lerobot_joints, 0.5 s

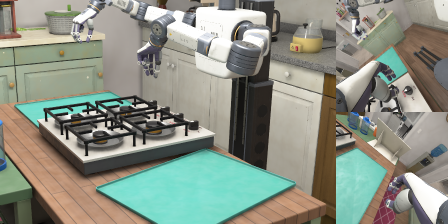R joints 110 78 -90 107 82 -76 30, 529 -398 264, 0 0 -100, 100 0 0, 21, tips 15 28 124, 24 65 125, 6 65 125, -10 41 65, -21 39 60. L joints 87 45 -74 114 108 -68 -23, 438 60 198, -1 -2 -100, 1 100 -2, 28, tips 16 -25 124, 24 -69 126, 6 -69 125, -10 -40 65, -22 -39 59. Torso joints 644. Base. Camera 1366 1689 628, -50 -81 -30, -85 52 1
{"right_j1.pos": 110.4, "right_j2.pos": 77.9, "right_j3.pos": -89.5, "right_j4.pos": 107.5, "right_j5.pos": 81.7, "right_j6.pos": -75.8, "right_j7.pos": 30.4, "right_grip.pos": 22, "right_thumb_x.pos": 14.9, "right_thumb_y.pos": 28.5, "right_thumb_z.pos": 123.9, "right_index_x.pos": 24.3, "right_index_y.pos": 64.6, "right_index_z.pos": 125.0, "right_middle_x.pos": 5.9, "right_middle_y.pos": 64.6, "right_middle_z.pos": 125.1, "right_ring_x.pos": -9.7, "right_ring_y.pos": 40.7, "right_ring_z.pos": 65.5, "right_little_x.pos": -21.4, "right_little_y.pos": 38.8, "right_little_z.pos": 59.8, "left_j1.pos": 86.6, "left_j2.pos": 44.9, "left_j3.pos": -74.1, "left_j4.pos": 113.5, "left_j5.pos": 108.1, "left_j6.pos": -68.0, "left_j7.pos": -22.6, "left_grip.pos": 30, "left_thumb_x.pos": 15.5, "left_thumb_y.pos": -25.2, "left_thumb_z.pos": 124.2, "left_index_x.pos": 23.9, "left_index_y.pos": -68.5, "left_index_z.pos": 125.7, "left_middle_x.pos": 6.2, "left_middle_y.pos": -68.5, "left_middle_z.pos": 125.4, "left_ring_x.pos": -10.1, "left_ring_y.pos": -40.4, "left_ring_z.pos": 64.8, "left_little_x.pos": -21.6, "left_little_y.pos": -39.1, "left_little_z.pos": 58.8, "t1.pos": 644.0, "forward.pos": 0.0, "left.pos": 0.0, "turn_left.pos": 0.0}

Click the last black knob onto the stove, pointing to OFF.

{"right_j1.pos": 110.4, "right_j2.pos": 77.9, "right_j3.pos": -89.5, "right_j4.pos": 107.5, "right_j5.pos": 81.7, "right_j6.pos": -75.8, "right_j7.pos": 30.4, "right_grip.pos": 22, "right_thumb_x.pos": 15.3, "right_thumb_y.pos": 28.2, "right_thumb_z.pos": 123.9, "right_index_x.pos": 24.2, "right_index_y.pos": 64.6, "right_index_z.pos": 125.0, "right_middle_x.pos": 5.8, "right_middle_y.pos": 65.0, "right_middle_z.pos": 125.2, "right_ring_x.pos": -9.7, "right_ring_y.pos": 40.7, "right_ring_z.pos": 64.9, "right_little_x.pos": -21.2, "right_little_y.pos": 38.8, "right_little_z.pos": 59.9, "left_j1.pos": 86.9, "left_j2.pos": 44.8, "left_j3.pos": -73.8, "left_j4.pos": 113.4, "left_j5.pos": 108.4, "left_j6.pos": -68.4, "left_j7.pos": -22.5, "left_grip.pos": 29, "left_thumb_x.pos": 15.6, "left_thumb_y.pos": -24.6, "left_thumb_z.pos": 124.2, "left_index_x.pos": 23.9, "left_index_y.pos": -68.4, "left_index_z.pos": 125.7, "left_middle_x.pos": 6.2, "left_middle_y.pos": -68.5, "left_middle_z.pos": 125.4, "left_ring_x.pos": -10.1, "left_ring_y.pos": -40.4, "left_ring_z.pos": 65.9, "left_little_x.pos": -21.2, "left_little_y.pos": -39.1, "left_little_z.pos": 59.0, "t1.pos": 644.0, "forward.pos": 0.0, "left.pos": -0.1, "turn_left.pos": 0.0}
